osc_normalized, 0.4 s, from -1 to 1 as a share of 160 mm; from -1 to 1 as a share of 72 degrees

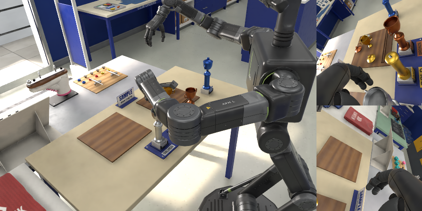R 519 -397 377, 1 0 -100, 71 71 0, 69, tips 15 5 124, 23 89 126, 7 88 126, -10 40 66, -21 39 60. L 458 11 235, 0 1 -100, -5 100 1, 65, tips 15 -7 125, 24 -87 126, 6 -88 125, -10 -40 63, -21 -40 56. Base. Camera 259 957 926, 16 -80 -58, -99 -16 -6

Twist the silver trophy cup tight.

[-0.001, -0.003, -0.001, 0.000, 0.000, 0.000, -0.44, 0.000, 0.000, 0.000, 0.000, 0.000, 0.000, 0.000, 0.000, 0.000, 0.000, 0.000, 0.000, 0.000, 0.000, 0.000, -0.002, -0.003, -0.002, 0.001, 0.005, 0.419, -0.36, 0.000, 0.000, 0.000, 0.000, 0.000, 0.000, 0.000, 0.000, 0.000, 0.000, 0.000, 0.011, 0.001, -0.004, 0.007, 0.000, 0.000, 0.000]
